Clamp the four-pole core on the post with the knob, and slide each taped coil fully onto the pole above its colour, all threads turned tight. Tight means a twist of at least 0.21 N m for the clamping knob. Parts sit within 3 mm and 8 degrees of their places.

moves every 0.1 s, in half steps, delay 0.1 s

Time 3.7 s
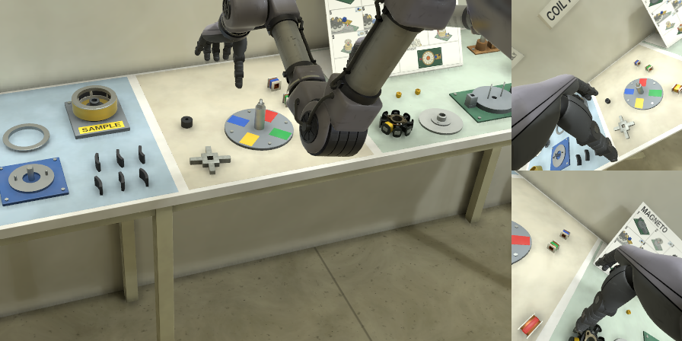C538 R581751666500600500465500594096t515488623i526605624m505606625r484606622l460602603e640662591 L497712601500600500535500406096t515512623i526395624m505394625r484394622l460398603e542684509

hold
Rm500498500
Rm500481499r501490501l500498501
Rm500456485r504458494l505476507
Rm500446462r505437467l511447495
Ri500499500m500460457r503451447l512441467
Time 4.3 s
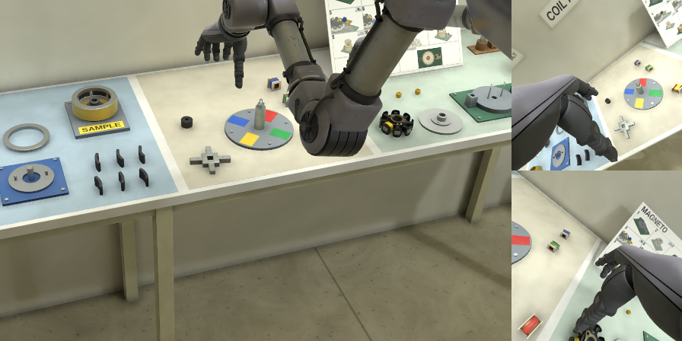C538 R581751666500600500465500594085t515488623i526605624m505571617r487575620l464586609e640662591 L497712601500600500535500406096t515512623i526395624m505394625r484394622l460398603e542684509

Rm500483470r501479455l507463454
Rm500496488l501491467
Ri500501500m500499494r500500493l499502485
Rm500500495l500501494
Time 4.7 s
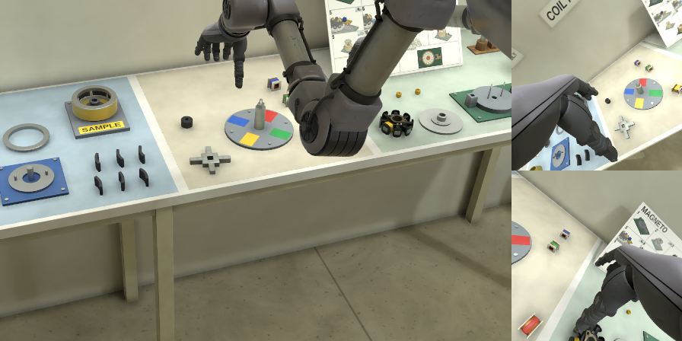C538 R581751666500600500465500594071t515488623i526604624m505543578r489540568l473537564e640663591 L497712601500600500535500406096t515512623i526395624m505394625r484394622l460398603e542684509

B501500502
B502500509
B504499519
B507498528
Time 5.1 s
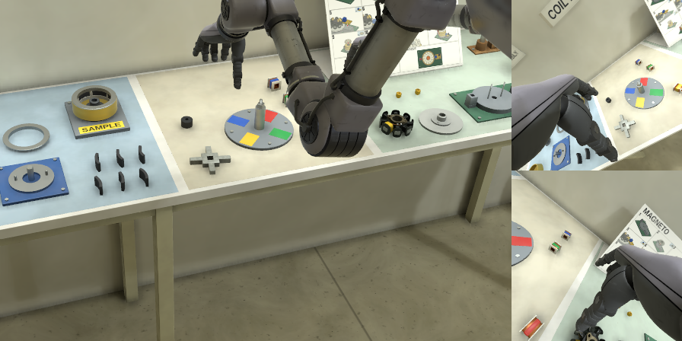C538 R578751665500600500463500593072t515488623i526605625m505543574r489540566l473537560e639663592 L496712599500600500537500407096t515512623i526395624m505394625r484394622l460398603e542684508

B510498536
B512498545
B513498553
B515497560
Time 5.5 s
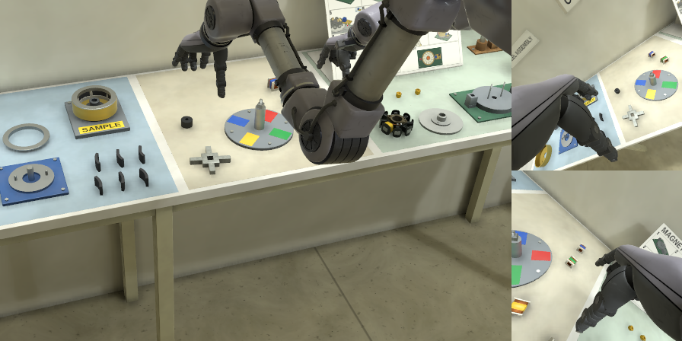C538 R560751663500600500453500588072t515488623i526605625m505543574r489540566l473537560e630662597 L486712588500600500547500412096t515512623i526395624m505394625r484394622l460398603e542684504

B517497566
B518497572
B519497577
B520497580
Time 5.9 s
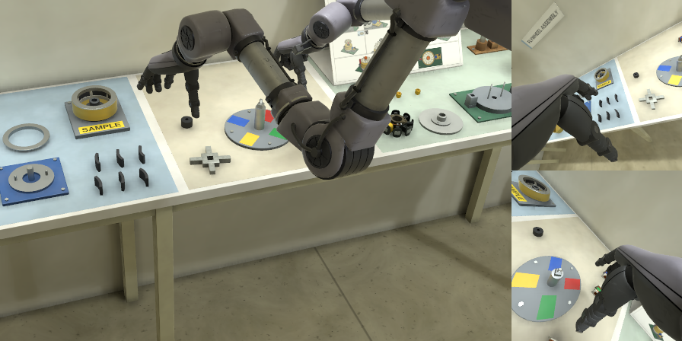C538 R529751655500600500436500577072t515488623i526605625m505543574r489540566l473537560e612662603 L471712566500600500564500423096t515512623i526395624m505394625r484394622l460398603e543684495

B521497581
B521497582
B521497584
B521497584
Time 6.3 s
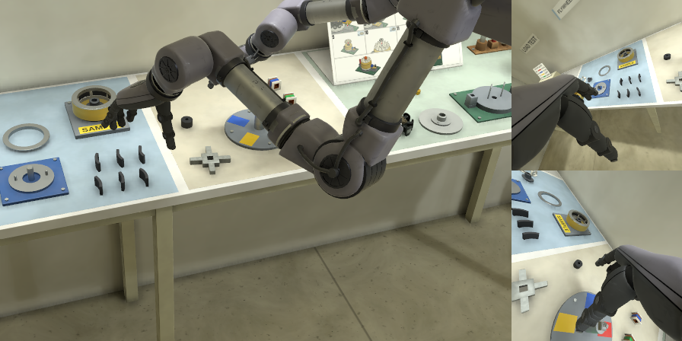C538 R495751636500600500420500559072t515488623i526605625m505543574r489540566l473537560e588662606 L460712537500600501580500440096t515512623i526395624m505394625r484394622l460398603e546684485

B521497582
B520497579
B519497573
B517497567
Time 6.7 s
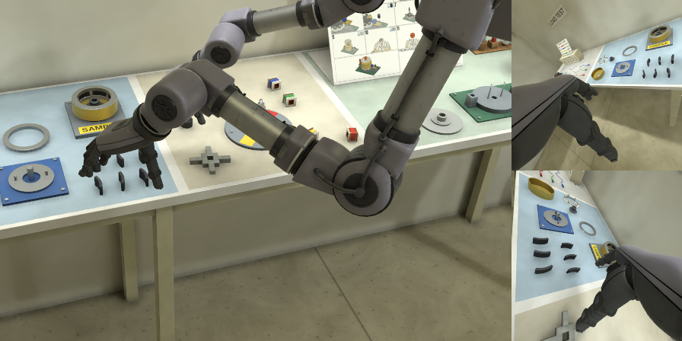C538 R466751610500600500408500539072t515488623i526605625m505543574r489540566l473537560e563662603 L456712505500600501592500461096t515512623i526395624m505394625r484394622l460398603e553684475

B516497562
B514497557
B512498548
B510498540
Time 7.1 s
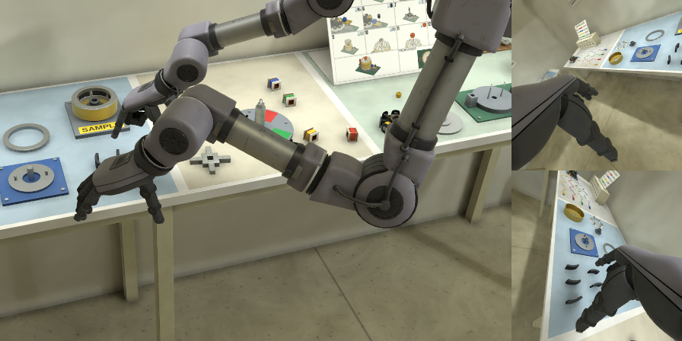C538 R449751587500600500402500522072t515488623i526605625m505543574r489540566l473537560e545662597 L458712482500600500598500478096t515512623i526395624m505394625r484394622l460398603e559684469

B508499532
B506499523
B503499514
hold
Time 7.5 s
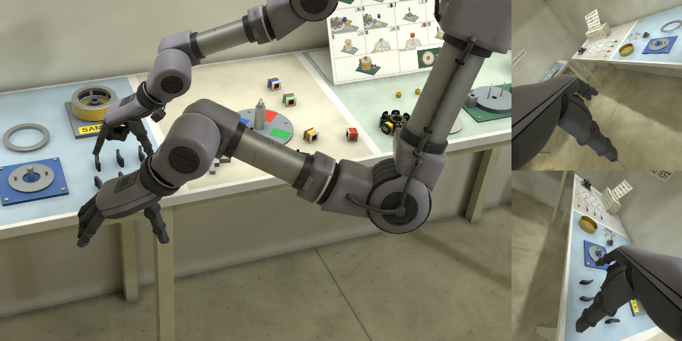C538 R442751575500600500401500513072t515488623i526605625m505543574r489540566l473537560e536662592 L460712471500600500599500487096t515512623i526395624m505394625r484394622l460398603e562684467

hold
hold
hold
hold
hold
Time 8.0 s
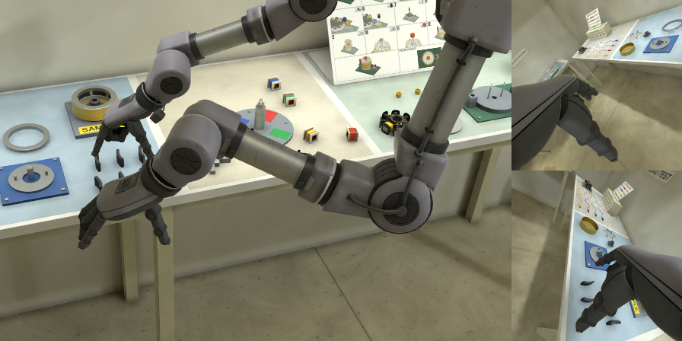C538 R442751574500600500401500513072t515488623i526605625m505543574r489540566l473537560e536662592 L461712471500600500599500487096t515512623i526395624m505394625r484394622l460398603e563684467

R498500506501500503500
R493502517505502509500
R488502529508502516500
R482500542511502524500
R479498554514500530500
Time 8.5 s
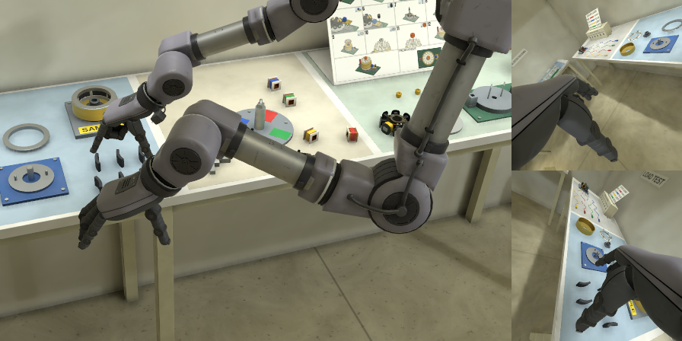C538 R441751578494600503401494513072t515488623i526605625m505543574r489540566l473537560e537664593 L461712471500600500599500487096t515512623i526395624m505394625r484394622l460398603e563684467

R480494557515496537500
R480486557517492542500
R486480553517484546500
R489472541515476547500
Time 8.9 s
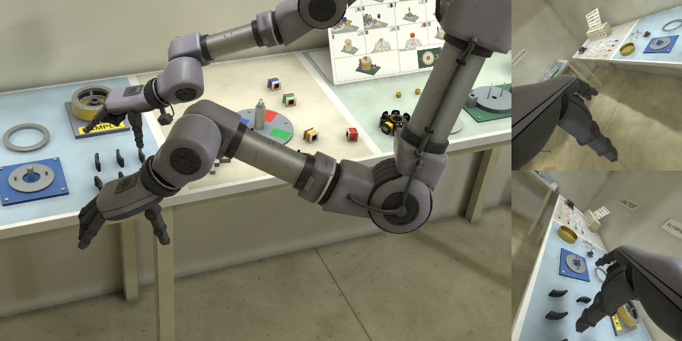C538 R435749590468594513406467509072t515488623i526605625m505543574r489540566l473537560e542668596 L461712471500600500599500487096t515512623i526395624m505394625r484394622l460398603e563684467

R498466530514466545500
R507462509512456540500
R518460494509448534500
R528462479510440524500
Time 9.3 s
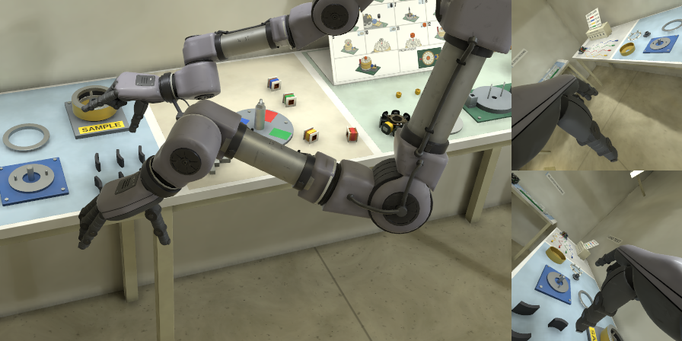C538 R433742596437577510422439484072t515488623i526605625m505543574r489540566l473537560e550674601 L461712471500600500599500487096t515512623i526395624m505394625r484394622l460398603e563684467

R543476475511436511500
R559492477512436498500
R575510488515440485500
R586524502518446473500
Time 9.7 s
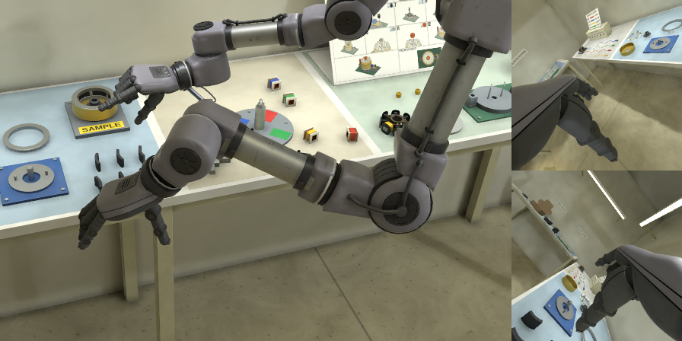C538 R442736590431571484445435448072t515488623i526605625m505543574r489540566l473537560e557678604 L461712471500600500599500487096t515512623i526395624m505394625r484394622l460398603e563684467

R592532519522452464500
R595534538525460456500
R593532548526470454500
R587528556528480455500
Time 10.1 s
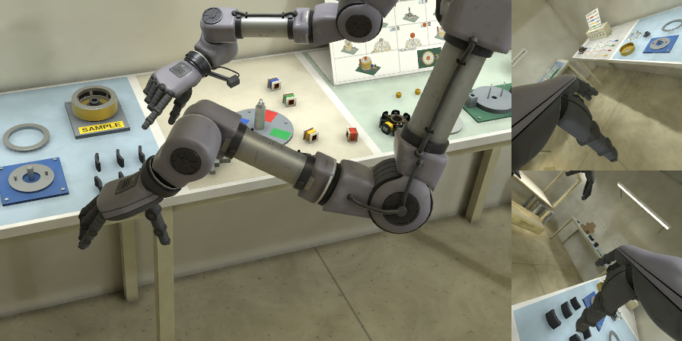C538 R462743593458588477455457422072t515488623i526605625m505543574r489540566l473537560e564681608 L461712471500600500599500487096t515512623i526395624m505394625r484394622l460398603e563684467

R576520556526486459500
R564512553524492463500
R553506549521496470500
R541504537516498477500
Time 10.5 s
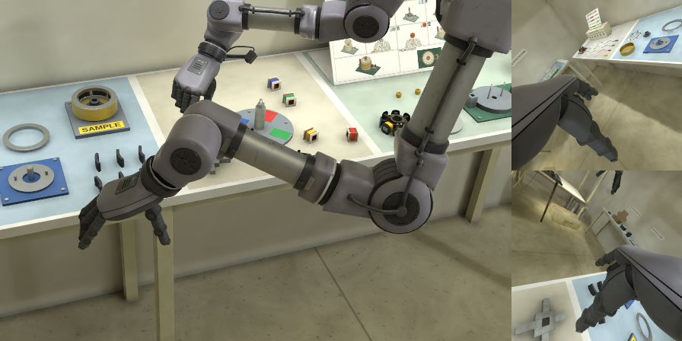C538 R480748606488599492456487411072t515488623i526605625m505543574r489540566l473537560e567682610 L461712471500600500599500487096t515512623i526395624m505394625r484394622l460398603e563684467

R525502524511500485500
R511500511
R504500502501500498500
hold
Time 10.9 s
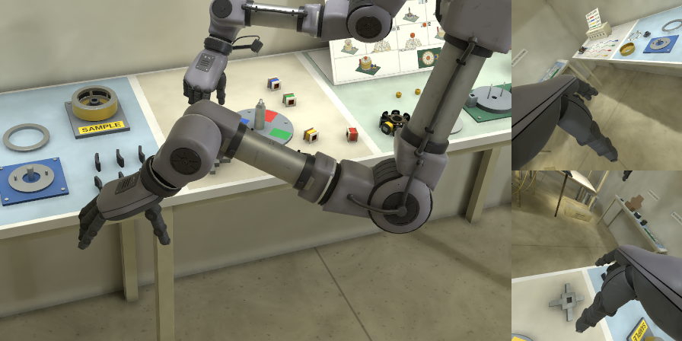C538 R487748612500600500455500411072t515488623i526605625m505543574r489540566l473537560e569682611 L461712471500600500599500487096t515512623i526395624m505394625r484394622l460398603e563684467

hold
hold
R498504499 L500504500
R498516499e498516499 L500516500e500516500
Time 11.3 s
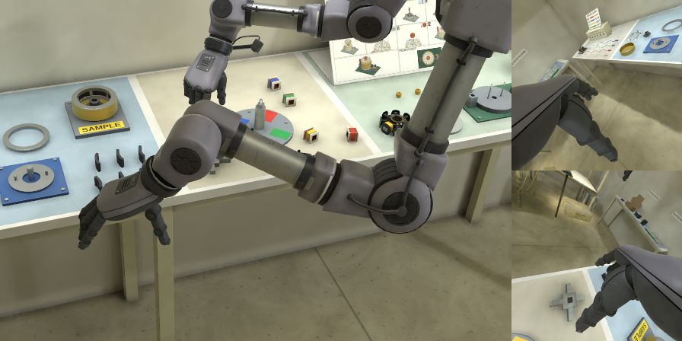C538 R487748612500600500455500411072t515488623i526605625m505543574r489540566l473537560e569682611 L461712471500600500599500487096t515512623i526395624m505394625r484394622l460398603e563684467

R500532500e500534500 L500532500e500534500
R502546501e500546500 L502548501e500546500
R500554500e496542498 L500554500e502544501
R498550499e496542498 L500550500e502544501
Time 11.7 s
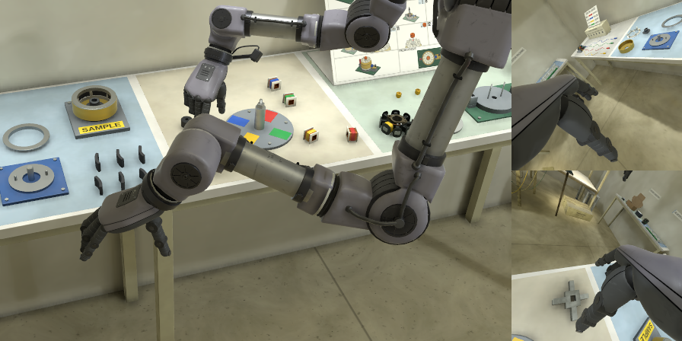C538 R487756612500600500455500411072t515488623i526605625m505543574r489540566l473537560e569688611 L461720471500600500599500487096t515512623i526395624m505394625r484394622l460398603e563689467

R500544500e500542500 L500544500e500542500
R500540500e502544501 L500540500e500542500
R500542500e500544500 L500542500e500542500
R500540500e500542500 L500540500e500542500
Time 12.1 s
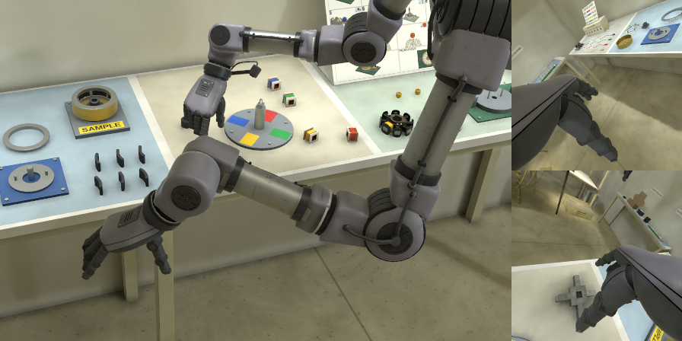C538 R486766612500600500455500411072t515488623i526605625m505543574r489540566l473537560e568697611 L461730471500600500599500487096t515512623i526395624m505394625r484394622l460398603e563699467

R500540500e500542500 L500540500e498542499
R500532500e504544500 L500532500e497542497
Re504530500 Le497526497
R500502500
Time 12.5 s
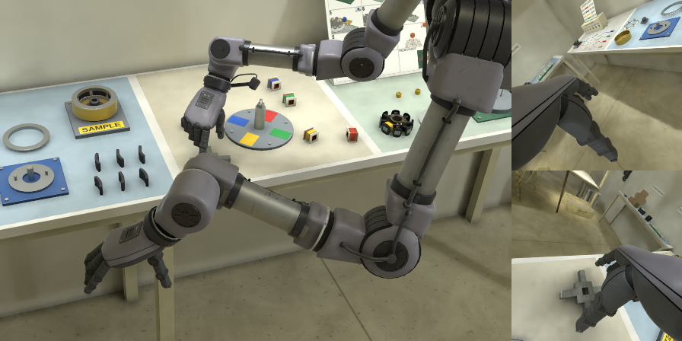C538 R487773612500600500455500411072t515488623i526605625m505543574r489540566l473537560e569706611 L461737471500600500599500487096t515512623i526395624m505394625r484394622l460398603e563708467

hold
hold
hold
Rt500501500i500499500 L500502500
R500504500t500504501i500496501
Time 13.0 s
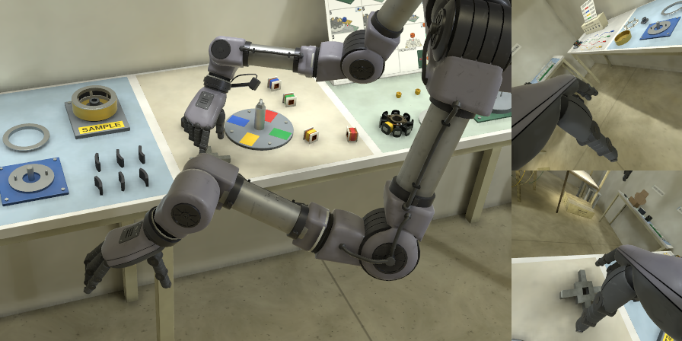C538 R487773612500600500455500411072t515488623i526605625m505543574r489540566l473537560e569707611 L461737471500600500599500487096t515512623i526395624m505394625r484394622l460398603e563709467

R499510502t500507501i499493501
R499512502t500509501i499491501
R500512500t500510500i499490500
R500512500t500511500i499490500
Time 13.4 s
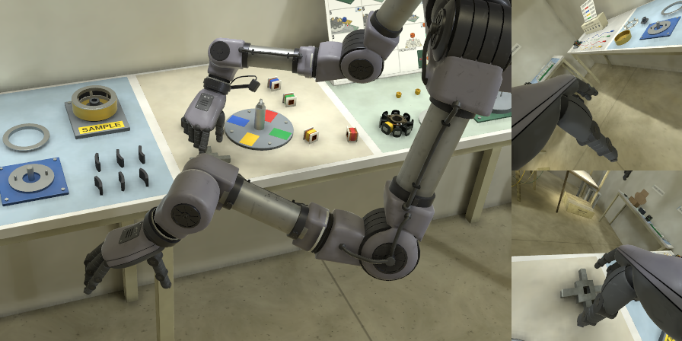C538 R486775612500600500455500411060t515495624i525597626m505543574r489540566l473537560e568707611 L461737471500600500599500487096t515512623i526395624m505394625r484394622l460398603e563709467

R500512500t500509501i500493501r500500499l500500499
R500510500t500502500i500501500r500501500
R500510500t500501500i500499500
R501512498t500512499i499490499m500500499r500500499l500500499
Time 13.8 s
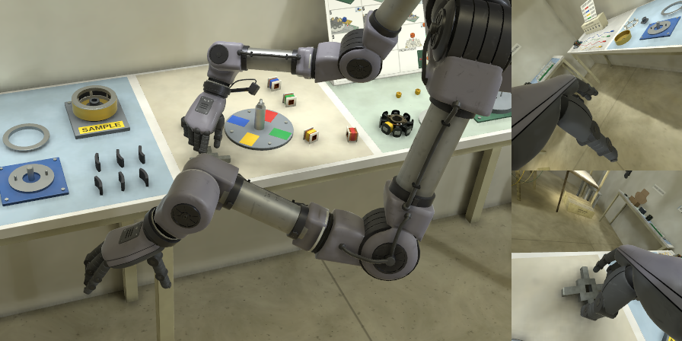C538 R486777612500600500455500411045t515506625i524588626m505543574r489540566l473537559e567707611 L461737471500600500599500487096t515512623i526395624m505394625r484394622l460398603e563709467

R500512500t501527497i498475497m500500497r500500497l500500498
R500512500t500498500i500503500m500500501r500499500l500500501
R500512500t500495500i501504500r500500501
R501498498t500489500i501509500m500500502r500500502
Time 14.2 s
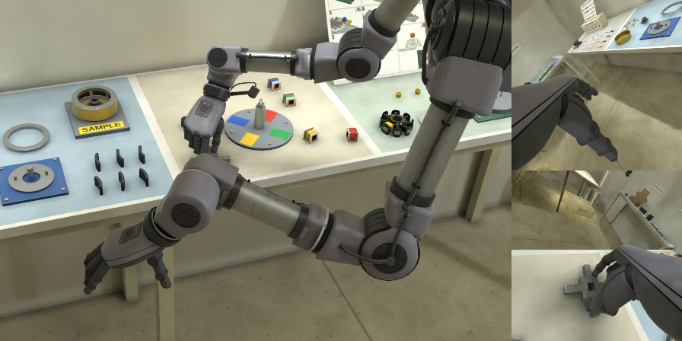C538 R486779612500600500455500411027t515518624i523576625m505543572r489540564l473537558e567706611 L461737471500600500599500487096t515512623i526395624m505394625r484394622l460398603e563709467

Rt500493500i501505500
hold
hold
hold
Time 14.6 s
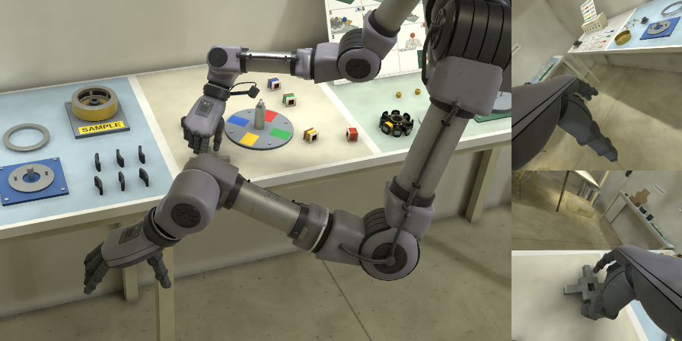C538 R486779612500600500455500411044t515506624i524587626m505543574r489540566l473537560e567706611 L461737471500600500599500487096t515512623i526395624m505394625r484394622l460398603e563709467

hold
Rt500504500i500498500
Rt500507500i500495500
Rt500510500i499492500
Rt500510500i499490500
Rt500509500i499489500
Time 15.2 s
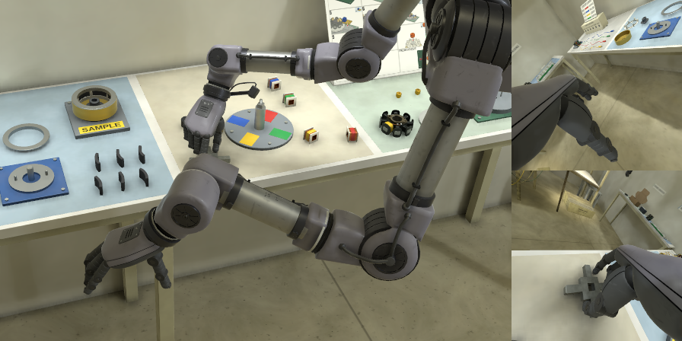C538 R486779612500600500455500411033t515514624i524581626m505543574r489540566l473537560e567706611 L461737471500600500599500487096t515512623i526395624m505394625r484394622l460398603e563709467

Rt500507500i499489500
Rt500499500i500496499
Rt501515497i498481495m500500498r500500498l500500498
Rt503532490i497468487m500500497r500500497
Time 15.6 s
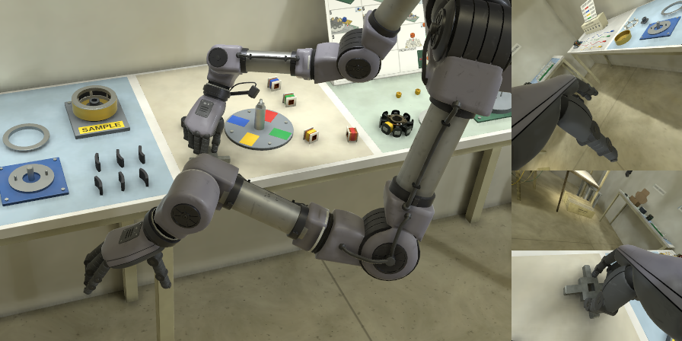C538 R486779612500600500455500411027t515517625i523573626m505543574r489540566l473537560e567706611 L461737470500600500599500487096t515512623i526395624m505394625r484394622l460398603e563709467

Rt504539486i497464484m500500497r500500497l500500497
Ri497466484m500500497r500500497
Rt504535487i497465484m500500497r500500497l500500498
Rt505534488i497466485m500500497r500500497l500500498
